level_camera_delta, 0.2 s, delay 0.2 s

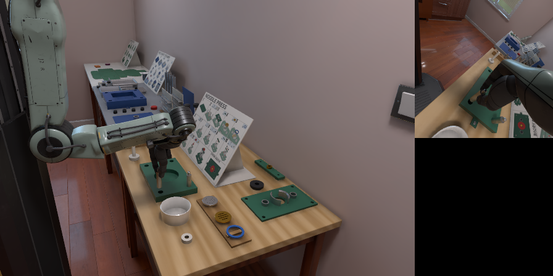R -155 526 892, -3 100 2, -54 -3 84, 4, tips 20 40 148, 21 72 150, 8 54 76, -13 52 67. Base. Camera 1397, 1 40 91, 100 -3 0

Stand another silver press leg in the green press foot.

R500514500501500501496t502511497i502490497m500500500r500500500
